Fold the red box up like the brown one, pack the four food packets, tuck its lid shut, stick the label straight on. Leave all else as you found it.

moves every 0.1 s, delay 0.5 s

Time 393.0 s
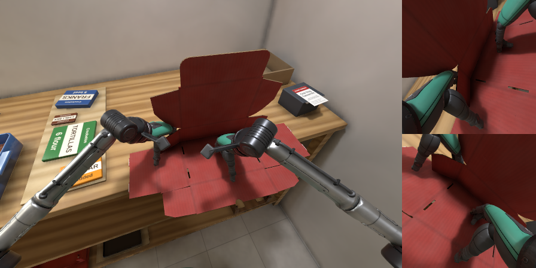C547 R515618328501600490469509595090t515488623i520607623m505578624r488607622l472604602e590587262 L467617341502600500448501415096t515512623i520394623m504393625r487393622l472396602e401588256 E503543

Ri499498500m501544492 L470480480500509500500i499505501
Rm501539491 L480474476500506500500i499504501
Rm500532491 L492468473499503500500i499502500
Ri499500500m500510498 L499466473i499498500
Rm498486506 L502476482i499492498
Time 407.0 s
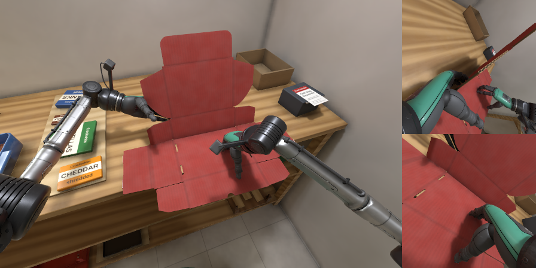C547 R520617331500600492472508596096t515488623i521602625m503605625r488607622l472604603e593586260 L469592356581516443454457422096t515512623i521393623m504392625r487393622l472396602e413580280 E503543

R501515497499500501500 L505504489513519505500m500503500
R500514497499500501500m503501501 L505504490513519507500i500504501m500502500
R500514498499499500500 L504505490513518508500
R500513498499499500500 L504506490513517509500i499503500
R500512498499499500500 L505506491513516511500i499504501
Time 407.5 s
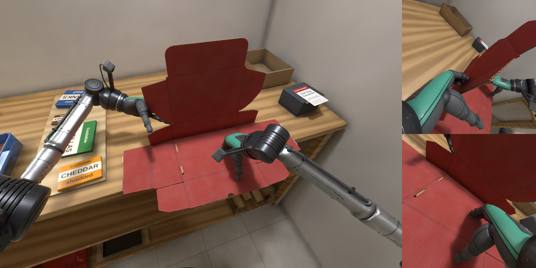C547 R520618331498600499471501596096t515488623i521602625m503606626r488607622l472604603e595586257 L470594349567531433439472426096t515513623i521394624m504393625r487393622l472396602e413580280 E503543

R500510499498500501500 L506507491513516512500i499500500
R500509499 L506507491513515511500i500498500
L506508490513514510500i500494499m500500501
Rt500501500 L506509490513513510500
L506509490513512510500
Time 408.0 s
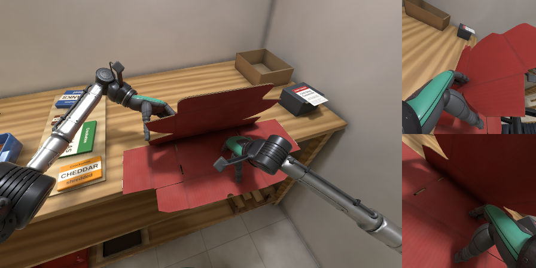C547 R520620330496600506472493596096t515488623i521602625m504607625r488607622l472604603e597587253 L471597343539555426422478442096t515512623i521399625m504394625r487393622l472396602e415576284 E503543

L507512488512512510500
Rt500501500 L506513488508510509500
Rm501500500 L501509495497502502500m501498501
Rt501502500 L496502506486493493500m501497501
Rt502503501 L492496513479485487500i501500500m502497500
